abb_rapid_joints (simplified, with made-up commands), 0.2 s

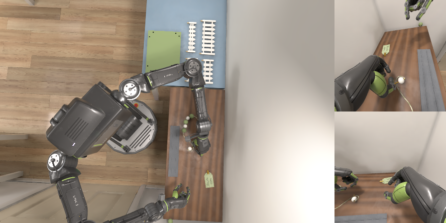R joints 111 20 -138 88 70 6 92, 567 29 166, -11 63 -76, 94 32 13, 12, tips 15 28 124, 15 66 126, 6 43 74, -10 41 66, -21 39 59. L joints 73 66 -87 104 84 -39 23, 490 230 77, -12 -30 -95, -94 33 1, 5, tips 18 -33 107, 18 -61 108, 6 -43 74, -10 -40 66, -22 -40 59. Torso joints 405. Base. Camera 305 185 1263, -7 8 -99, 75 66 0
T_ROB_R: MoveAbsJ [111.4,20.0,-137.7,88.3,69.8,6.0,92.3], v10, fine, tool0;
T_ROB_R: g_MoveTo 11.6;
T_ROB_R: Set_thumb [15.1,27.8,124.4];
T_ROB_R: Set_index [15.1,65.5,125.6];
T_ROB_R: Set_middle [6.3,43.3,74.3];
T_ROB_R: Set_ring [-9.5,40.5,65.9];
T_ROB_R: Set_little [-21.1,39.1,59.5];
T_ROB_L: MoveAbsJ [72.5,65.6,-87.4,103.7,83.9,-38.6,23.4], v10, fine, tool0;
T_ROB_L: g_MoveTo 4.7;
T_ROB_L: Set_thumb [17.5,-32.6,106.7];
T_ROB_L: Set_index [18.1,-61.4,107.6];
T_ROB_L: Set_middle [6.4,-43.2,74.0];
T_ROB_L: Set_ring [-10.0,-40.2,65.6];
T_ROB_L: Set_little [-21.7,-39.5,59.2];
Set_torso [405.2];
Set_base [0.0,0.0,0.0];

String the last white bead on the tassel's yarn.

T_ROB_R: MoveAbsJ [111.4,19.9,-137.8,88.2,69.8,6.1,92.3], v10, fine, tool0;
T_ROB_R: g_MoveTo 11.9;
T_ROB_R: Set_thumb [15.1,27.9,124.6];
T_ROB_R: Set_index [14.7,65.4,125.8];
T_ROB_R: Set_middle [6.2,43.2,73.9];
T_ROB_R: Set_little [-21.3,39.6,58.9];
T_ROB_L: MoveAbsJ [71.1,65.1,-87.8,103.0,82.9,-37.2,23.5], v80, fine, tool0;
T_ROB_L: g_MoveTo 4.6;
T_ROB_L: Set_thumb [17.6,-32.5,106.7];
T_ROB_L: Set_index [18.1,-61.3,107.5];
T_ROB_L: Set_middle [6.4,-43.3,74.0];
T_ROB_L: Set_ring [-10.0,-40.2,65.3];
T_ROB_L: Set_little [-21.4,-39.1,58.8];
Set_base [-0.1,0.0,0.0];
